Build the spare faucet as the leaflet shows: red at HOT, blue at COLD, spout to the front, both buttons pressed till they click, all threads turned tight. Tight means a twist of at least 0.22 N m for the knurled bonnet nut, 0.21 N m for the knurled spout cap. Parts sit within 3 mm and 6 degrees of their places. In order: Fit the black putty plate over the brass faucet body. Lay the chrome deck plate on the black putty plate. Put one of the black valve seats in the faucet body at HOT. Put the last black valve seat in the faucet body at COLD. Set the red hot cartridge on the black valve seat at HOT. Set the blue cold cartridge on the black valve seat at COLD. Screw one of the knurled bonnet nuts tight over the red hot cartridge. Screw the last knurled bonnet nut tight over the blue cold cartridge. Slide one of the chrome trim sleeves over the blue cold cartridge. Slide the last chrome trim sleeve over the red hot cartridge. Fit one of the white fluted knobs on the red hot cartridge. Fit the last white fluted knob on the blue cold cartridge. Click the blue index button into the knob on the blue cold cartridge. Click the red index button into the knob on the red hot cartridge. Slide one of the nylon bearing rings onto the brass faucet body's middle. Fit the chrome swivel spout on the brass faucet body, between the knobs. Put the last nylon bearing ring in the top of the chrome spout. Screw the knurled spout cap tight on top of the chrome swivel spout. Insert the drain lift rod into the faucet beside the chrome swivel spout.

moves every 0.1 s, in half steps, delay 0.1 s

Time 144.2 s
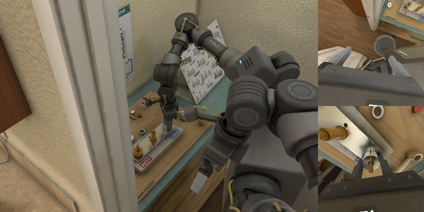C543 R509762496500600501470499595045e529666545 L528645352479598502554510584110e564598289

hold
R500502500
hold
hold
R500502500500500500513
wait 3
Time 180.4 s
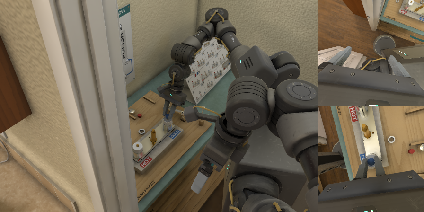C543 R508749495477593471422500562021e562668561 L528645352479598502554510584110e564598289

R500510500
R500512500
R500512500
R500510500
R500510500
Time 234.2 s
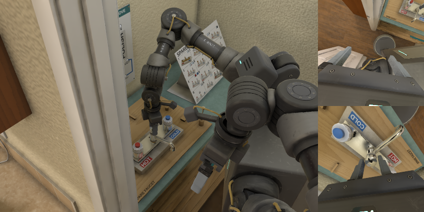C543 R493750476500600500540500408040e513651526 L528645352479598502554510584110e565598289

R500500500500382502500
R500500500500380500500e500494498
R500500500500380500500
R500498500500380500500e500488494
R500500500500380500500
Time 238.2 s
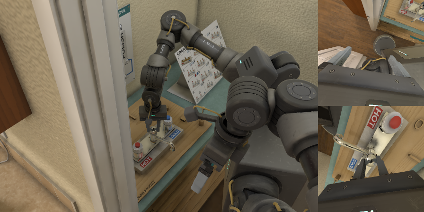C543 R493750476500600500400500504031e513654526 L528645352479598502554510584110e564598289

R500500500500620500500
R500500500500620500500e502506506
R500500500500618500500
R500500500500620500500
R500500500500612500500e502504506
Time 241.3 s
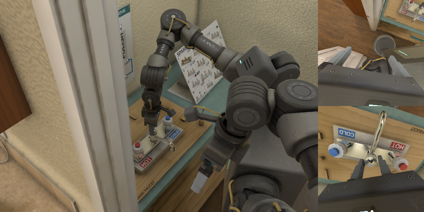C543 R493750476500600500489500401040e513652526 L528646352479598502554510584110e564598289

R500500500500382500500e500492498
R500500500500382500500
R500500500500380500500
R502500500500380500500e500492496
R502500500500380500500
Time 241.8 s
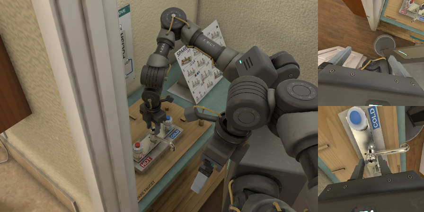C543 R493750476500600500579500439040e513650525 L528645352479598502554510584110e564598289

R500500500500380500500
R500500500500380500500e500490496
R500500500500380500500
R500498500500380500500
R500500500500382500500e500492496
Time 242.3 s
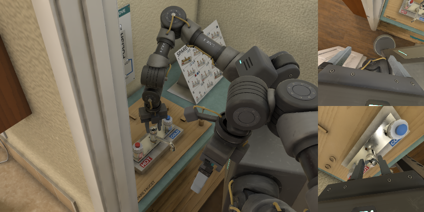C543 R493750476500600500593500537040e513648524 L528645352479598502554510584110e564598289

R500500500500388500500
R500500500500426500500
R500498500500468500500
hold
R500500500500500500485
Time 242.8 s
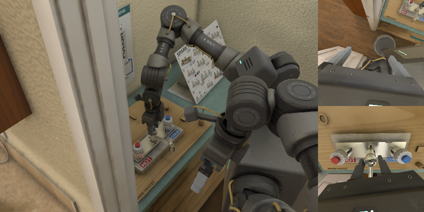C543 R493750476500600500544500590040e513647523 L528645352479598502554510584110e565598289

hold
hold
hold
R500500500500508500500
R500500500500546500500
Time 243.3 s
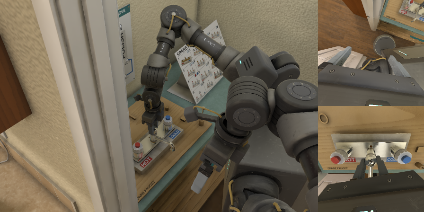C543 R493750476500600500544500590031e513647523 L528646352479598502554510584110e565598289

R500500500500588500490
R500500500500614500500e500504504
R500500500500620500500
R500500500500620500500
R500500500500620500500e500506502
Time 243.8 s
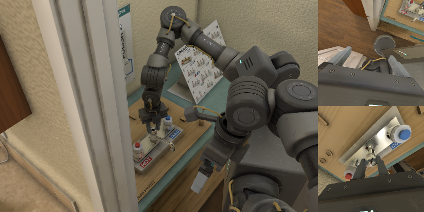C543 R493750476500600500595500531031e513648524 L528646352479598502554510584110e564598289

R500500500500618500500
R500500500500620500500
R500500500500620500500e502506508
R500500500498620500500
R500500500500620500500
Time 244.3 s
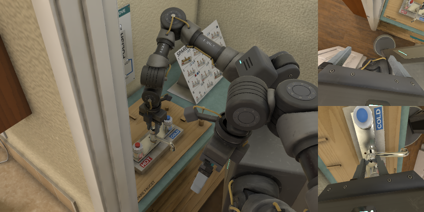C543 R493750476500600500575500434031e513650525 L528645352479598502554510584110e564598289

R500500500500618500500e500504502
R500500500500620500500
R500500500500620500500
R500500500500620500500e500506502
R500500500500618500500
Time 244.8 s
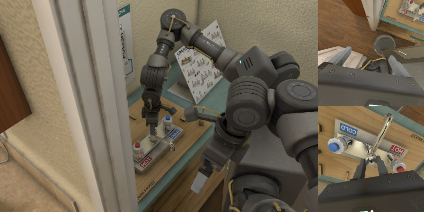C543 R493750476500600500482500402031e513652526 L528646352479598502554510584110e564598289

R500500500500620500500
R500500500500620500500e502504506
R500500500500620500500
R500500500500620500500
R500500500500620500500e500506502
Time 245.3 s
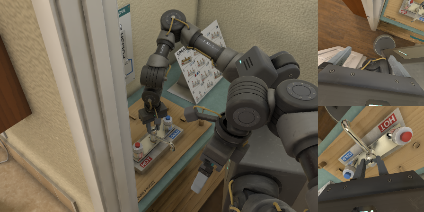C543 R493751476500600500407500464031e513653526 L528645352479598502554510584110e564598289

R500500500500620500500
R500500500500618500500
R500500500500620500500e500504502
R500500500500620500500
R500500500500620500500
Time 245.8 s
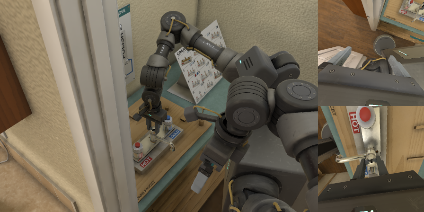C543 R493751476500600500421500561031e513655527 L528645352479598502554510584110e564598289

R500500500500620500500e500504500
R500500500500612500500
R500500500500572500500
R500500500500532500500
hold
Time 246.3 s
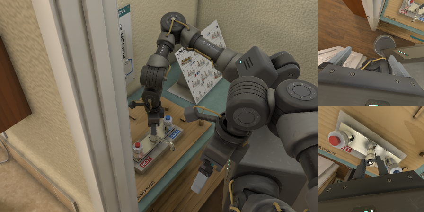C543 R493751476500600500492500600031e513656527 L528645352479598502554510584110e564598289

hold
hold
R500500502500498500510
R500500502500498500509
R500500502500500500500
R500500500
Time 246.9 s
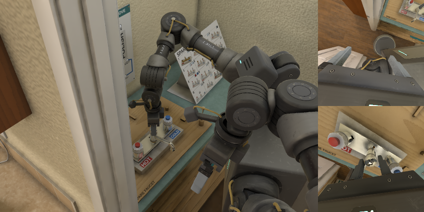C543 R493751476500600500493500600040e513656528 L528646352479598502554510584110e564598289

R500500500500476500500
R500500498500432500500
R500500500500398500500e500492498
R500500500500384500500
R500500500500384500500
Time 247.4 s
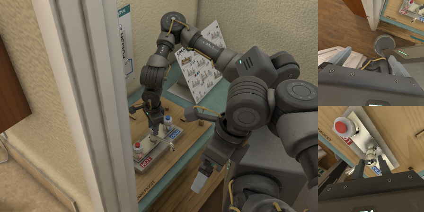C543 R493751476500600500447500585040e513656527 L528645352479598502554510584110e564598289

R502500498500384500500
R500500500500384500500e500492498
R500500500500384500500
R500500500500384500500
R500498500500382500500e500490496
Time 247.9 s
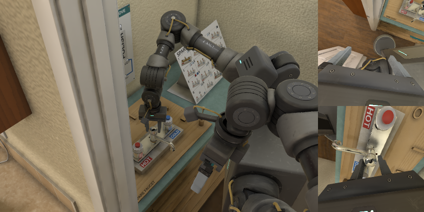C543 R493751476500600500400500502040e513654527 L528646352479598502554510584110e564598289

R500498500500384502500
R500500500500384502500
R502500500500382500500e500494498
R500500500500382500500
R500500500500384500500
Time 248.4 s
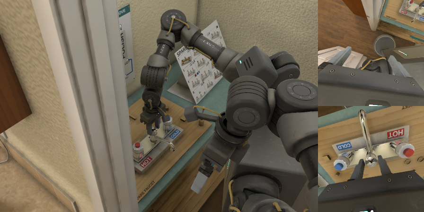C543 R493751476500600500446500416040e513653526 L528645352479598502554510584110e564598289

R500500500500384500500e500492496
R500500500500384500500
R500498500500384500500
R500500500500384500500e498492494
R500500500500384500500
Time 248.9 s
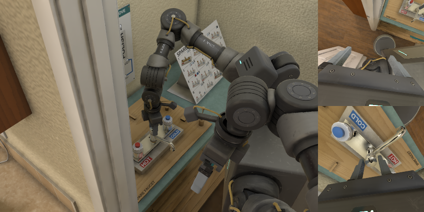C543 R493751476500600500542500409040e513651525 L528645352479598502554510584110e565598289

R500500500500382500500
R500500500500382500500
R500500500500384500500e500490496
R500500500500384500500
R500498500500408500500
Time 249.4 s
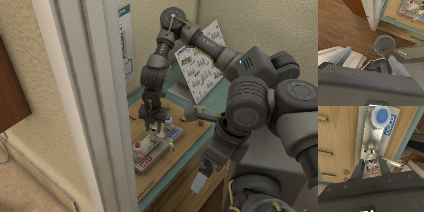C543 R493751476500600500599500487040e513650524 L528646352479598502554510584110e564598289

R502500500500450500500
hold
hold
R500500500500502500485
hold
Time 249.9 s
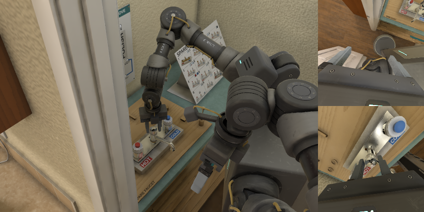C543 R493751476500600500598500519040e513649524 L528645352479598502554510584110e564598289

hold
hold
hold
hold
R500498500500524500500
R500500500498566500490
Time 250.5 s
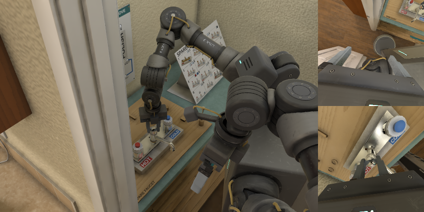C543 R493751476500600500598500518031e513649524 L528646352479598502554510584110e564598289

R500500500498600500500e502502504
R500500500500612500500
R500500500500614500500
R500500500500616500500
R500500500500614500500e500504502
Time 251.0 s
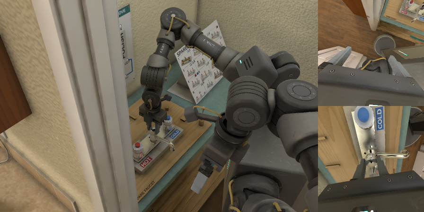C543 R493751476500600500577500437031e513650525 L528646352479598502554510584110e564598289

R500500500500616500500
R500500500500616500500
R500500500500616500500
R500500500500614500500e500504502
R500500500500614500500
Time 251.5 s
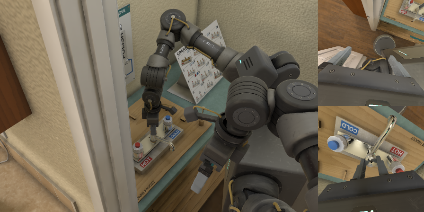C543 R493751476500600500489500401031e513652526 L528646352479598502554510584110e564598289

R500500500500616500500
R500500500500616500500e502502506
R500500500500616500500
R500500502500616500500
R500500502500608500500
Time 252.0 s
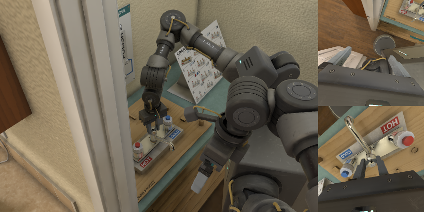C543 R493751476500600500411500454031e513653526 L528646352479598502554510584110e564598289

R500498502500592500500e502502504
R500498502500582500500
R500498502500578500500
R500498500500576500500
R500498500500578500500e500500500
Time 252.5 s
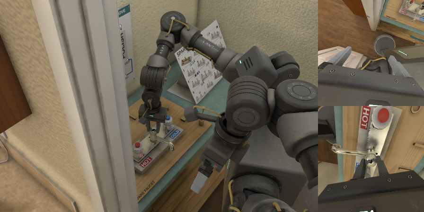C543 R493751476500600500404500528031e513655527 L528645352479598502554510584110e564598289

R500500500500562500500
R500500500500534500500
hold
hold
hold
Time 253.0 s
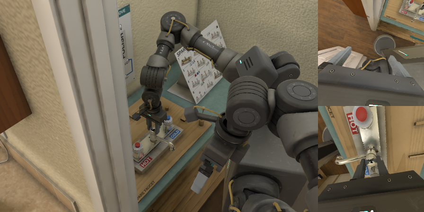C543 R493751476500600500419500558031e513655527 L528646352479598502554510584110e564598289

R500500500500524500500
R500500500500544500500
R500500500500538500500
hold
hold
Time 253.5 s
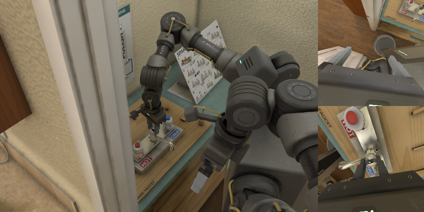C543 R493751476500600500433500574031e513656527 L528646352479598502554510584110e564598289

hold
R500500500500524500500
R500500500500544500500e500498500
R500500500500540500500
hold
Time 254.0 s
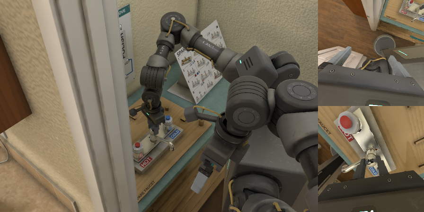C543 R493751476500600500447500585032e513656527 L528645352479598502554510584110e564598289

hold
hold
R500500500500524500500
R500500500500544500500
R500500500500538500500
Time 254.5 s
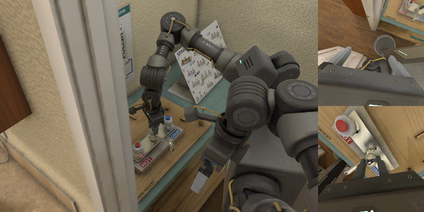C543 R493751476500600500458500591032e513656527 L528646352479598502554510584110e564598289

hold
hold
hold
R500500500500502500514
hold
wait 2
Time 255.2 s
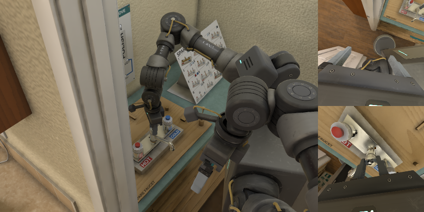C543 R493751476500600500469500595036e513656527 L528646352479598502554510584110e564598289

hold
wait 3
R500480500500498500500
R500462500500492500504
R504452494500468500500
R513460489500440500506e508462494
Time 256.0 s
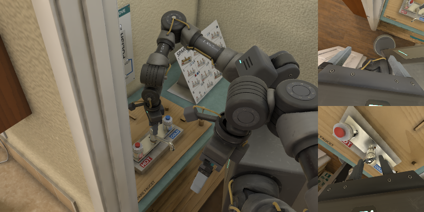C543 R493747476500600500467500595045e514654528 L528645352479598502554510584110e564598289

R519472485500426500500e505468490
R521482483500424500500
R521490481500422500500
R521496481500422500504
R519500483500424500500
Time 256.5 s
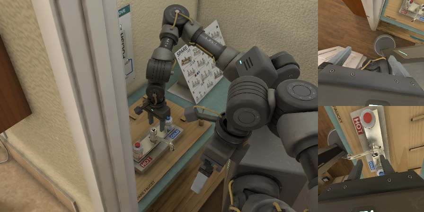C543 R497741472500600500420500560051e514647526 L528645352479598502554510583110e564598289

R521502483500422498500e491496486
R519502481500424498500e491494486
R521504481500422500500e491496488
R521506483500424500500e491500490
R521508483500424500500
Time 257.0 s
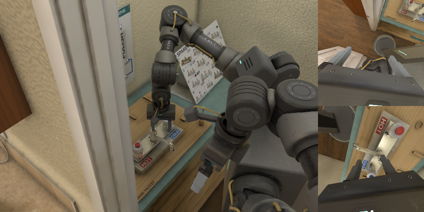C543 R502741468500600500400500498055e512647522 L528646352479598502554510583110e564598289

R521512481500424500500
R523514479500424500500
R521516479500430500500
R521520481500438500500
R512514491500462500500
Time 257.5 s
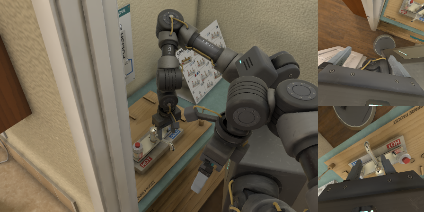C543 R507744463500600500422500438055e508649518 L528645352479598502554510584110e564598289

hold
hold
hold
R500512500
R500522498500500500500
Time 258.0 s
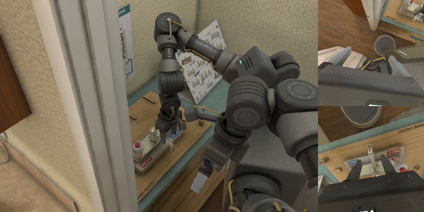C543 R509746462500600500433500425055e507651517 L528645352479598502554510584110e564598289

R500532498e488524491
R500532500e490522493
R500530500
R500524500
R500514500
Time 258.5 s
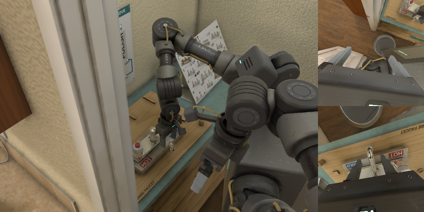C543 R509753462500600500434500425055e505657516 L528646352479598502554510584110e564598289

R500506500
hold
hold
R500500500498500500462
hold
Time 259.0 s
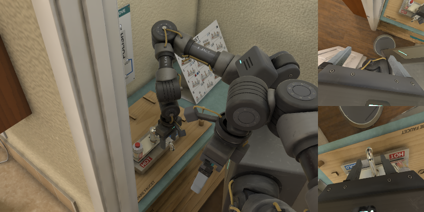C543 R509755462500600500433500425055e504658515 L528646352479598502554510584110e564598289

hold
hold
hold
hold
R504500502500496500500
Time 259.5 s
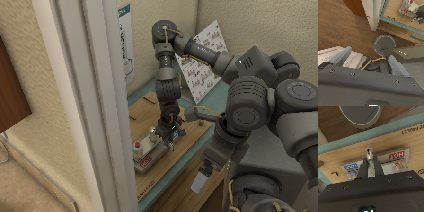C543 R509755462500600500433500425017e505659516 L528646352479598502554510584110e564598289

R510500509500484500500
R511500513502480500512
hold
hold
hold
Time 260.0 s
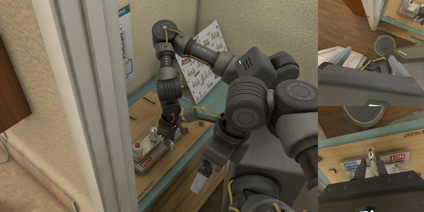C543 R510755463500600500441500419030e505659517 L528646352479598502554510584110e564598289

hold
R500500500500500498500
hold
hold
hold
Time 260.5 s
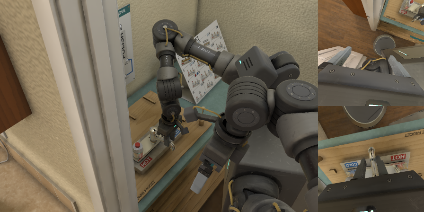C543 R510755463500600500441500419030e505659517 L528646352479598502554510584110e564598289

R500500500500500500482
hold
hold
hold
hold
hold
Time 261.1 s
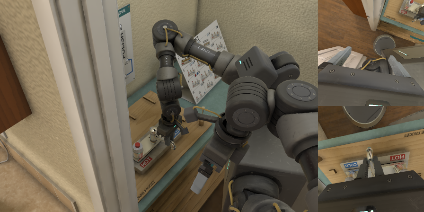C543 R510755463500600500441500420017e505659517 L528646352479598502554510584110e564598289

R502500504500498500493
R502500504500498500504
R502500504500498500513
hold
hold
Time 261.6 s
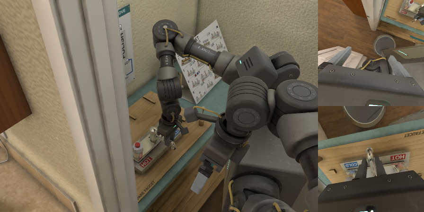C543 R510755463500600500441500419029e505659518 L528646352479598502554510584110e564598289

hold
hold
hold
hold
hold
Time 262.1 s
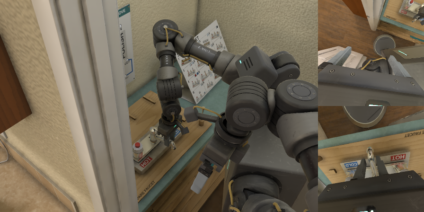C543 R510755463500600500441500419030e505659518 L528646352479598502554510584110e564598289

R488496509500500500522
R475494517
R465492526
R465492528
R462490530
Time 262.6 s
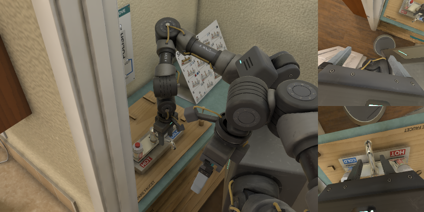C543 R505754467501600500441500419052e508658521 L528646352479598502554510584110e564598289

R461490528
R461490528
R461492528
R467494526e511490511
R473494521
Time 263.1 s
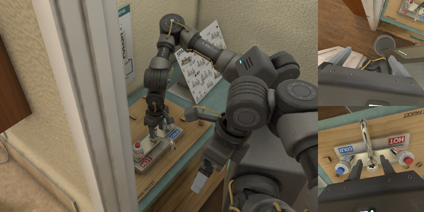C543 R495752474500600500441500419052e512657527 L528646352479598502554510584110e564598289

R485496511
R494498504
hold
hold
R500500500500500500473
hold
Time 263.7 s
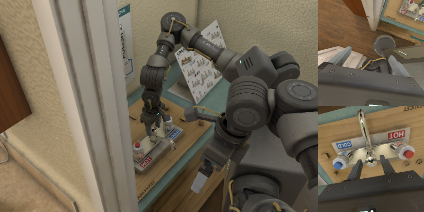C543 R493751476500600500441500419052e513656528 L528645352479598502554510584110e564598289

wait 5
R502500500500500500490
hold
hold
hold
hold
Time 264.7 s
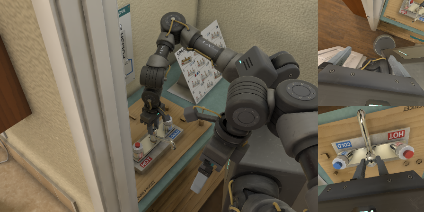C543 R493751476500600500441500419031e513656528 L528646352479598502554510584110e564598289

R502500500500516500500
R502500500500528500500
R500500500500524500500
hold
hold
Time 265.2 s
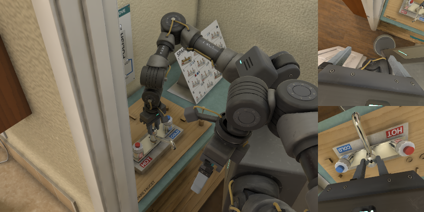C543 R493751476500600500432500427031e513657528 L528646352479598502554510584110e564598289

R500500502500516500500
R500500502500528500500
R500500502500524500500
R500500502500512500500
hold
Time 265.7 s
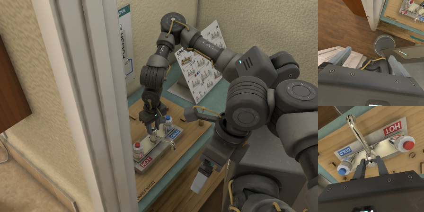C543 R493751476500600499423500436031e513657528 L528646352479598502554510584110e564598289

hold
hold
R500500500500502500514
hold
hold
hold
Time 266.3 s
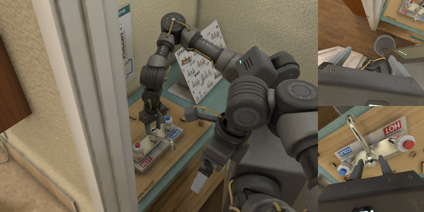C543 R493751476500600499422500437045e513657528 L528645352479598502554510584110e564598289

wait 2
R500484500
R500470500
R500462500
R502466500
R500478500
